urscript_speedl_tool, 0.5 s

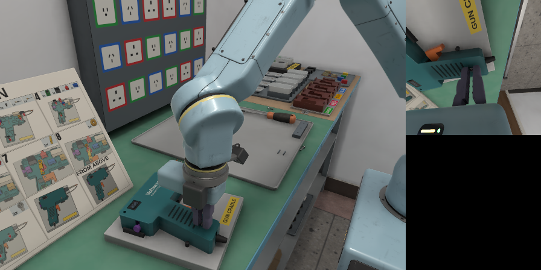R 8 349 365, 0 100 0, 89 0 -47, 7. Base. Camera 414, 1 46 89, 100 -1 0

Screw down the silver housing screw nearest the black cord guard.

speedl(in_tool([-0.007, -0.003, 0.000, 0.00, 0.00, 2.18]), a=5)
rq_move(255)
set_base([0.000, 0.000, 0.000])
